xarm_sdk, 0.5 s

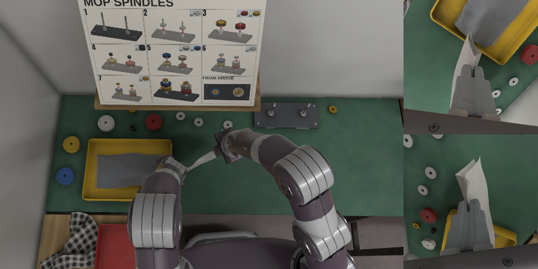R 434 20 186, 25 18 -95, -89 -34 -30, 2. L 368 185 185, 24 8 -97, 90 35 26, 2. Base. Camera 105 100 1287, 32 -2 -95, -8 -100 -1
right.set_servo_cartesian([433.6, 20.3, 185.7, -162.8, 4.5, -68.0])
right.set_gripper_position(19)
left.set_servo_cartesian([367.6, 185.1, 185.0, 165.0, 0.5, 110.8])
left.set_gripper_position(20)
base.move(0.0, 0.0, 0.0)

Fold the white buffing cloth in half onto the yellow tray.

right.set_servo_cartesian([440.2, 65.5, 182.2, -162.5, 9.2, -77.5])
right.set_gripper_position(43)
left.set_servo_cartesian([409.8, 247.1, 182.5, 162.5, -0.4, 99.3])
left.set_gripper_position(37)
base.move(0.1, 0.0, 0.0)
